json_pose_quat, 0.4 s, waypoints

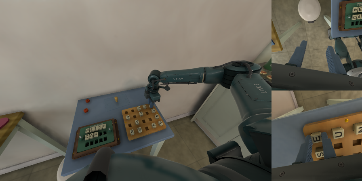R 459 -233 38, -1 0 -100, -100 -1 1, 22. L 341 335 284, 0 1 -100, -32 -95 -1, 44. Base. Camera 110 -24 499, 72 -22 -65, -29 -96 0
{"right": {"position": [0.459, -0.233, 0.038], "rotation": [0.005, 0.710, -0.704, -0.003], "gripper": 0.022}, "left": {"position": [0.341, 0.335, 0.284], "rotation": [0.003, -0.987, 0.163, -0.001], "gripper": 0.044}, "base": [0.000, 0.000, 0.000]}

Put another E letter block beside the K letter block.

{"right": {"position": [0.459, -0.233, 0.046], "rotation": [0.004, 0.710, -0.704, -0.003], "gripper": 0.015}, "left": {"position": [0.341, 0.335, 0.283]}}
